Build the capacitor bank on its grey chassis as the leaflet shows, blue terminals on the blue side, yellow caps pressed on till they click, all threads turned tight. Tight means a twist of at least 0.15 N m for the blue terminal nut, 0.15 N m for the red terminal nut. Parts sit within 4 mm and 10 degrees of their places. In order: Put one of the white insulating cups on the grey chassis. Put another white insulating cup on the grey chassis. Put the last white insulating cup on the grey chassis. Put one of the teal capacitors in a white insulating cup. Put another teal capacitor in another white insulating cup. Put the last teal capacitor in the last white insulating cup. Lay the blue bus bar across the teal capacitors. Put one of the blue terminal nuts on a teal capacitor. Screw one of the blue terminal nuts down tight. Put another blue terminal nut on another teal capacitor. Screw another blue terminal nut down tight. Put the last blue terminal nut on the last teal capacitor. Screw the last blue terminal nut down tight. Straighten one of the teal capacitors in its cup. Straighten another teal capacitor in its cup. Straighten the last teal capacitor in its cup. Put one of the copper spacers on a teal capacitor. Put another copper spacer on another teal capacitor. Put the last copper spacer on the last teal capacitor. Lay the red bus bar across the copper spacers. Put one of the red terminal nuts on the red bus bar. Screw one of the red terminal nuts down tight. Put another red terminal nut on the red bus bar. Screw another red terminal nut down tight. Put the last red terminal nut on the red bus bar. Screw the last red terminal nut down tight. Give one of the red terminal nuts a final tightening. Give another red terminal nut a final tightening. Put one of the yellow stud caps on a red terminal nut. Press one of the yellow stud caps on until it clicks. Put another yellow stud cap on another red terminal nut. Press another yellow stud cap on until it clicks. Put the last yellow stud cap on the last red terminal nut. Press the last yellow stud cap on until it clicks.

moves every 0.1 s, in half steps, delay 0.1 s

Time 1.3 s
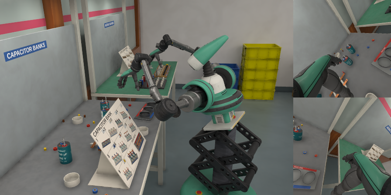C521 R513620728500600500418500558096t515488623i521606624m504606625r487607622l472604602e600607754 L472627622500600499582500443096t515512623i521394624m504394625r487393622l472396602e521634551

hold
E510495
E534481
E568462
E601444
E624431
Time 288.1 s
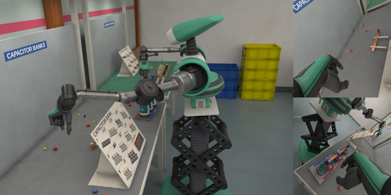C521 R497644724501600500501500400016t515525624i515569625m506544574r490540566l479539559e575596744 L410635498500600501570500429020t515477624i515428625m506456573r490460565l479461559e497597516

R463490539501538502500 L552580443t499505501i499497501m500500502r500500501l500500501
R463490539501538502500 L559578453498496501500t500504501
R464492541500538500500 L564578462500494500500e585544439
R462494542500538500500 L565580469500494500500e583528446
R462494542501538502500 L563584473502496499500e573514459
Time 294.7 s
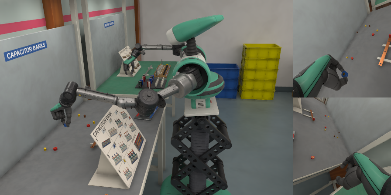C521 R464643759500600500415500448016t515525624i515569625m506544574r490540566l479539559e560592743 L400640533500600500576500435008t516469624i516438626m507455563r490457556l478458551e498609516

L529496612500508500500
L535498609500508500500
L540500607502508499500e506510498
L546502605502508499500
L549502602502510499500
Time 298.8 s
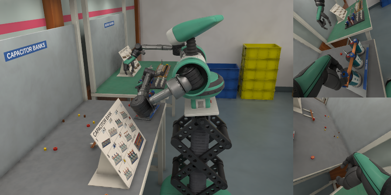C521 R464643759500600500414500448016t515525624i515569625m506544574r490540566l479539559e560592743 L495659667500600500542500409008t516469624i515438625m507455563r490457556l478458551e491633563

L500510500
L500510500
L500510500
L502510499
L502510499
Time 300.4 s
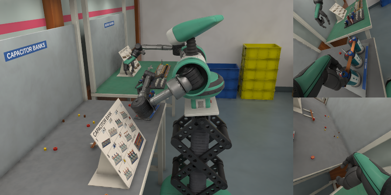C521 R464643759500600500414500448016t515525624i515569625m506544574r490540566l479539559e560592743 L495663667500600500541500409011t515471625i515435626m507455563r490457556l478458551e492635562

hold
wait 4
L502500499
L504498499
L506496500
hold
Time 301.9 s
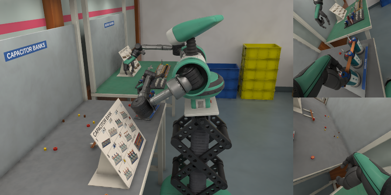C521 R464643759500600500414500448016t515525624i515569625m506544574r490540566l479539559e560592743 L496662667500600500542500409009t515470625i516436627m506456573r490460565l479461559e491634562

Lt500494498i501510497l500499499
Lt501490497i502515496m500500497r500500497l501500497
Lt500488496i502515495l501500497
Lm500500497r500500497l501499497
Lm500500497r500500497l501499497
Lm500500497
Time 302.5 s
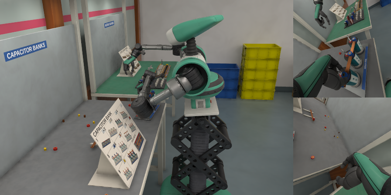C521 R464643759500600500414500448016t515525624i515569625m506544574r490540566l479539559e560592743 L496662667500600500542500409008t515470624i515438626m506456571r490460562l479460556e492635562

Lt501488497m500500497r500499497l500500498
hold
Lm500500497r500499497l500500498
hold
Li502513496m500500497r500499498l500499498
hold
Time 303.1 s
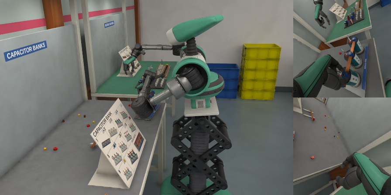C521 R464643759500600500414500448016t515525624i515569625m506544574r490540566l479539559e560592743 L496662667500600500542500409008t515470624i515438626m506456566r490459558l479460552e492635562

Lm500499498r500499499l500499499
hold
hold
Lm500500499r500499499l500499500
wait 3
Lt501494498i501506498m500500501r500500501l500500501
Lt500504500i500496500m500500502r500501502l500501502
Lt500505500i500496500m500500503r500501503
Lm500500503l501501502
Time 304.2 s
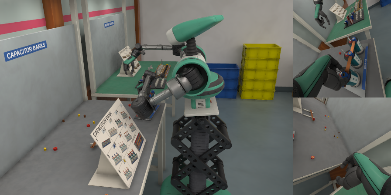C521 R464643759500600500414500448016t515525624i515569625m506544574r490540566l479539559e560592743 L496662667500600500542500409011t515472624i515436626m506455564r490458557l478459552e491635562

Lt501502500r500500502
Li499499500m500500502
Lt502499500i500501500r500500501l500500501
Lt501494499i500506499m500500502r500500501
Lt501487498i502513498l500500501
Lt500484497i502516497r500500501
Lt497487497i502515496
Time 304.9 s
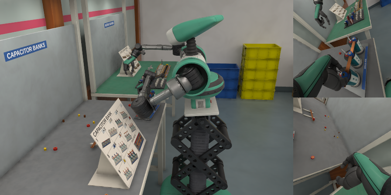C521 R464643759500600500414500448016t515525624i515569625m506544574r490540566l479539559e560592743 L496662667500600500542500409009t517470624i515437626m506455568r490458560l478459555e491635562

Ll500500501
Lt496487496i503515495m500500501
Lt497486496i504515495
Lt497485496i505515495
Lt498484497i504515495r500500501
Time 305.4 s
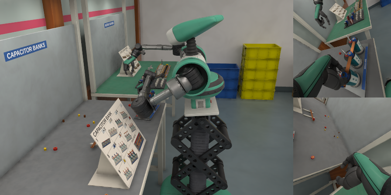C521 R464643759500600500414500448016t515525624i515569625m506544574r490540566l479539559e560592743 L496662667500600500542500409007t512469624i517438626m506455569r490458561l478459556e491635562

Lt500484497i503516495
Lt502484497
Lt503484497i499516495
Lt497499500i502502500
Lt495502500i503499500
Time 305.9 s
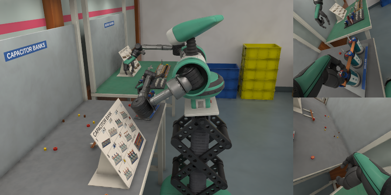C521 R464643759500600500415500448016t515525624i515569625m506544574r490540566l479539559e560592743 L496662667500600500542500409001t504465624i526443626m506455569r490458562l478459556e491635562

Lt496503500i503497500
Lt500505500i499495500
Lt508507500i493493500
Lt513508500i487494500
Lt513506500i488496500
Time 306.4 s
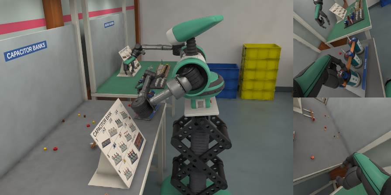C521 R464643759500600500414500448016t515525624i515569625m506544574r490540566l479539559e560592743 L496662667500600500542500409007t504468624i526437626m506455569r490458562l478459556e491634562

Lt508500500i493502500
Lt504491498i499510498
Lt501485497i502515496
Lt498487497i503515496
Lt497488497
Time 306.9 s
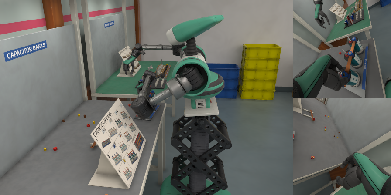C521 R464643759500600500414500448016t515525624i515569625m506544574r490540566l479539559e560592743 L496662667500600500542500409008t516469624i515438626m506455569r490458562l478459556e491635562

Lt497487497
Li503515495
Lt498486497i503515495
Lt498485497i503516495
Lt499484497i502516495
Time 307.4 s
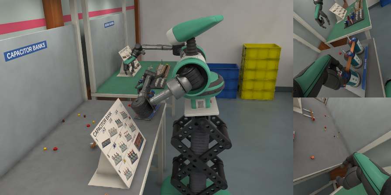C521 R464643759500600500414500448016t515525624i515569625m506544574r490540566l479539559e560592743 L496662667500600500542500409007t511469624i519438626m506455569r490458562l478459556e491635562

Lt501484497i502516495
Lt502484497
Lt497497500i503503500
Lt496500500i503500500
Lt496502500i504498500
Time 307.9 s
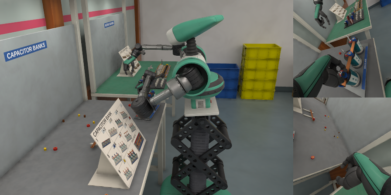C521 R464643759500600500414500448016t515525624i515569625m506544574r490540566l479539559e560592743 L496662667500600500542500409002t503465625i527442626m506455569r490458562l478459556e491634562

Lt499503500i501497500
Lt505506500i496494500
Lt511508500i489493500
Lt514507500i487495500
Lt510503500i491499500
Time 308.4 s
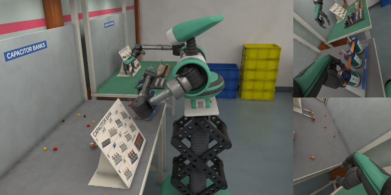C521 R464643759500600500414500448016t515525624i515569625m506544574r490540566l479539559e560592743 L496662667500600500542500409009t507469625i524436626m506455569r490458562l478459556e491635562

Lt506494499i497507499
Lt502487497i501514497
L500500500t501485497i502516496
Lt497487497
hold
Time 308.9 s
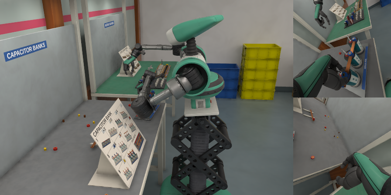C521 R464643759500600500414500448016t515525624i515569625m506544574r490540566l479539559e560592743 L496662667500600500542500409008t516469624i516438626m506455569r490458562l478459556e491635562

Lt497487496i503514495
Lt497486496i504515495
Lt497485496i504515495
Lt498484497i503515495
Lt500484497i503516495
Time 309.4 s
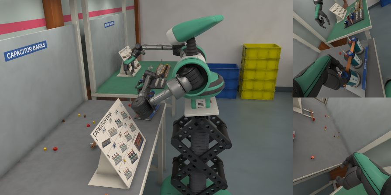C521 R464643759500600500414500448016t515525624i515569625m506544574r490540566l479539559e560592743 L496662667500600500542500409007t510468624i520439626m506455569r490458562l478459556e492635562

Lt501484497
Lt503484497i499515495
Lt497499500i502501500
Lt496502500i504498500
Lt497503500i503497500
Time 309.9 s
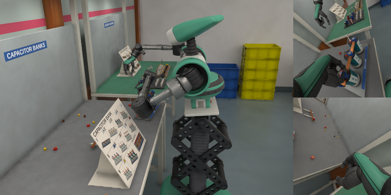C521 R464643759500600500414500448016t515525624i515569625m506544574r490540566l479539559e560592743 L496662667500600500542500409001t502465624i528443626m506455569r490458562l478459556e492635562

Lt502506500i498494500
Lt509508500i491493500
Lt514508500i487494500
Lt512505500i489497500
Lt507498500i495503500
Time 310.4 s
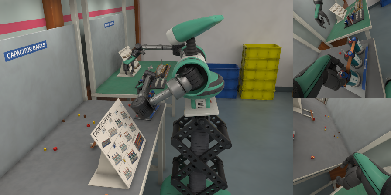C521 R464643759500600500414500448016t515525624i515569625m506544574r490540566l479539559e560592743 L496663667500600500542500409013t512473624i519435626m506455569r490458562l478459556e491635562

Lt502489498i499511498
Lt501485497i502515497
Lt497487497i502515496
hold
Lt498487497i503514496
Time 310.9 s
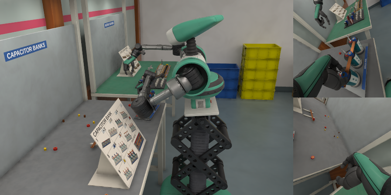C521 R464643759500600500414500448016t515525624i515569625m506544574r490540566l479539559e560592743 L496662667500600500542500409008t516469624i516438626m506455569r490458562l478459556e491635562

Lt498486497
Lt497485496i504515495
Lt498484496i504515495
Lt499484497i503516495
Lt500483497i501516495
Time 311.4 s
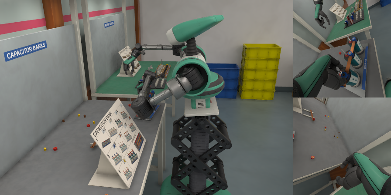C521 R464643759500600500414500448016t515525624i515569625m506544574r490540566l479539559e560592743 L496662667500600500542500409006t508468624i522440626m506455569r490458562l478459556e492635562

hold
Lt497498500i503502500
Lt496501500i504499500
Lt496502500i504498500
Lt500504500i501496500
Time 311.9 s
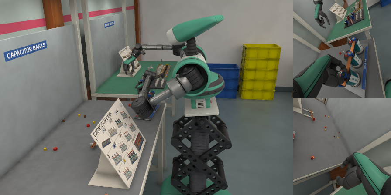C521 R464643759500600500414500448016t515525624i515569625m506544574r490540566l479539559e560592743 L496662667500600500542500409002t502466625i528442626m506455569r490458562l478459556e492635562

Lt506507500i494493500
Lt512508500i488493500
Lt513506500i487495500
Lt509501500i492501500
Lt505492499i498508499
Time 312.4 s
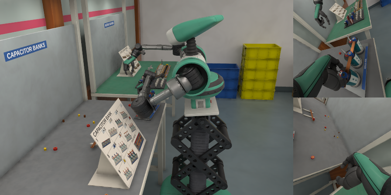C521 R464643759500600500414500448016t515525624i515569625m506544574r490540566l479539559e560592743 L496663667500600500542500409014t512473625i518434626m506455569r490458562l478459556e491635562

Lt502486497i502515497
Lt501486496i502515496
Lt497487497i502514496
Li502514496
Lt497487497i503515496
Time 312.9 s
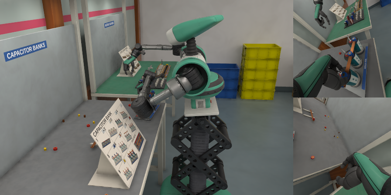C521 R464643759500600500414500448016t515525624i515569625m506544574r490540566l479539559e560592743 L496662667500600500542500409008t514469625i516438626m506455569r490458562l478459556e492635562

Lt497486496i504515495
Lt498485496i505515495
Lt499484497i504516495
Lt500483497
Li499515495
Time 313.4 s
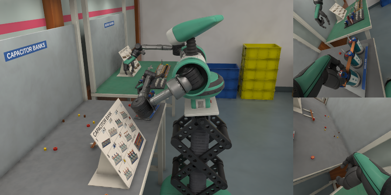C521 R464643759500600500414500448016t515525624i515569625m506544574r490540566l479539559e560592743 L496662667500600500542500409003t506466624i525442626m506455569r490458562l478459556e492635562

Lt504485497i498514495
Lt497500500i503500500
Lt495502500i504497500
Lt497504500i502496500
L500500500t503506500i497494500
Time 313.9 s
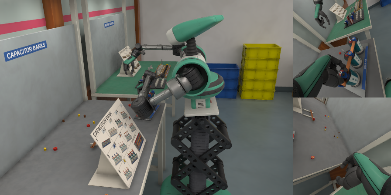C521 R464643759500600500414500448016t515525624i515569625m506544574r490540566l479539559e560592743 L496663667500600500542500409004t500466624i529441626m506455569r490458562l478459556e492635562

Lt510508500i490493500
Lt514507500i487494500
Lt511504500i490498500
Lt507496499i496505499
Lt502488498i500512498
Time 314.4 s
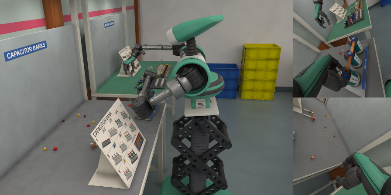C521 R464643759500600500414500448016t515525624i515569625m506544574r490540566l479539559e560592743 L496663667500600500542500409012t516472624i515435626m506455569r490458562l478459556e492635562

Lt501485497i502516497
Lt497487497
Li502514496
Li503515495
Lt497486497i504515495
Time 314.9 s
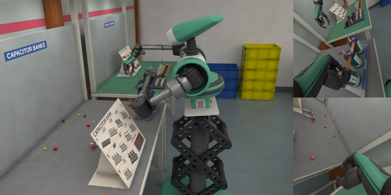C521 R464643759500600500414500448016t515525624i515569625m506544574r490540566l479539559e560592743 L496662667500600500542500409008t514469624i515438626m506455569r490458562l478459556e492635562

Lt497485497i505515495
Lt498484496i504515495
Lt499483497i502515496
Li500515495
Lt503484497i499515495
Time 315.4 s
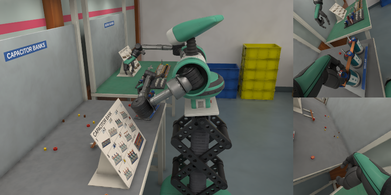C521 R464642759500600500414500448016t515525624i515569625m506544574r490540566l479539559e560592743 L496662667500600500542500409003t505466625i524442626m506455569r490458562l478459556e492635562

Lt497498500i503502500
Lt496501500i505499500
Lt496502500i504498500
Lt501504500i500495500
Lt508507500i493493500
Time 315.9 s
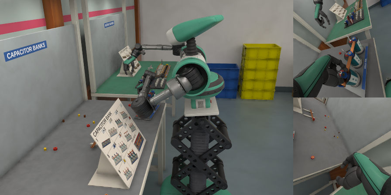C521 R464643759500600500415500448016t515525624i515569625m506544574r490540566l479539559e560592743 L496663667500600500542500409004t500467625i530441626m506455569r490458562l478459556e492635562

Lt513507500i487493500
Lt513506500i488496500
Lt508499499i493502499
Lt504491498i499510498
Lt501485497i502515497
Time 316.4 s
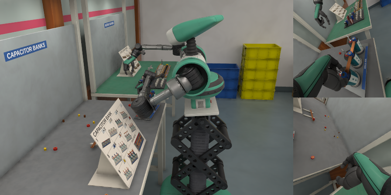C521 R464643759500600500414500448016t515525624i515569625m506544574r490540566l479539559e560592743 L496663667500600500542500409012t516472624i515436626m506455569r490458562l478459556e492635562

Lt497487497i502515496
hold
Lt497487497i502514496
Lt498486497i504515496
Lt498485496i505515495
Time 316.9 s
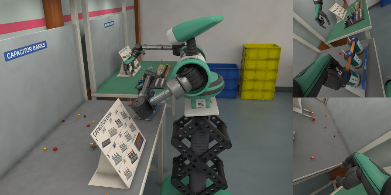C521 R464643759500600500414500448016t515525624i515569625m506544574r490540566l479539559e560592743 L496663667500600500542500409008t514469624i516438626m506455569r490458562l478459556e492635562

Lt498484496
Lt499484497i503516495
Lt500484497
Lt502484498i500515496
Lt497497500i502502500
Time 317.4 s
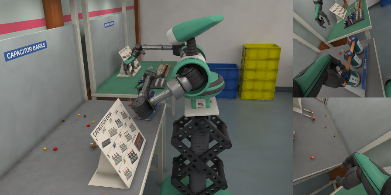C521 R464643759500600500414500448016t515525624i515569625m506544574r490540566l479539559e560592743 L496663667500600500542500409001t505465625i526443626m506455569r490458562l478459556e492635562

Lt496500500i503499500
Lt495502500i504498500
Lt499503500i502497500
Lt505506500i496494500
Lt512507500i489493500
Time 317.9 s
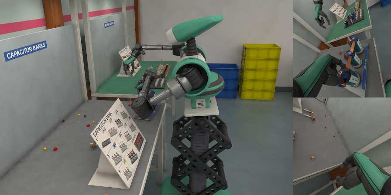C521 R464643759500600500414500448016t515525624i515569625m506544574r490540566l479539559e560592743 L496663667500600500542500409006t502468625i528439626m506455569r490458562l478459556e492635562

Lt514507500i487494500
Lt510502499i491499499
Lt505494499i497506499
Lt502487497i501513497
Lt501485497i502515497
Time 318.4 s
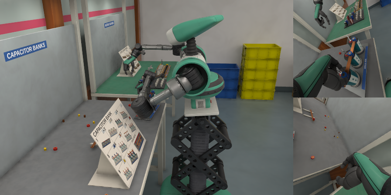C521 R464643759500600500414500448016t515525624i515569625m506544574r490540566l479539559e560592743 L496663667500600500542500409010t516470624i516437626m506455569r490458562l478459556e492635562

Lt498487497i502514497
Lt497487497i502514496
Lt497487496i503515495
Lt497486496
Lt498485496i504515495
Lt498484496i503515495
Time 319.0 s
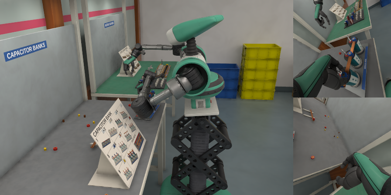C521 R464643759500600500414500448016t515525624i515569625m506544574r490540566l479539559e560592743 L496663667500600500542500409007t512469624i518439626m506455569r490458562l478459556e492635562

Lt499483497i502516495
Li500515496
Lt503484498i499515496
Lt497499500i504501500
Lt495501500i505498500
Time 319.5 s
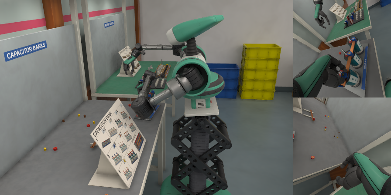C521 R464642759500600500414500448016t515525624i515569625m506544574r490540566l479539559e560592743 L496662667500600500542500409000t504465625i526444626m506455569r490458562l478459556e492635562

Lt497503500i504496500
Lt502505500i498494500
Lt509507500i491493500
Lt514507500i487494500
Lt512504500i489497500
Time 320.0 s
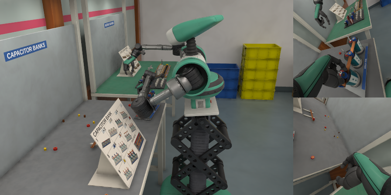C521 R464643759500600500414500448016t515525624i515569625m506544574r490540566l479539559e560592743 L496663667500600500542500409008t505469625i526437626m506455569r490458562l478459556e492635562

Lt507498499i494503499
Lt503490498i500511498
Lt501485497i502515497
Lt497487497i502515496
hold
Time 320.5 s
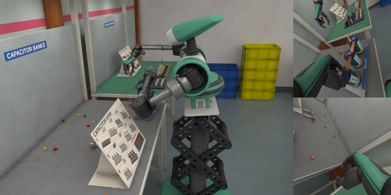C521 R464643759500600500414500448016t515525624i515569625m506544574r490540566l479539559e560592743 L496663667500600500542500409008t516469624i516438626m506455569r490458562l478459556e492635562

Lt497487496i503514495
Lt498486496i504515495
Lt498485496i505515495
Lt498484497
Lt499484497i502516495
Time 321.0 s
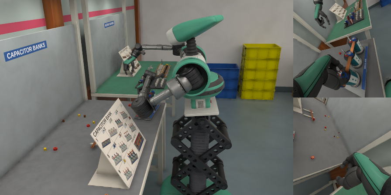C521 R464643759500600500414500448016t515525624i515569625m506544574r490540566l479539559e560592743 L496663667500600500542500409006t509468624i522440626m506455569r490458562l478459556e492635562

Lt501484497
Lt503484497i500515496
Lt497498500i503502500
Lt495501500i504499500
Lt496502500i504497500
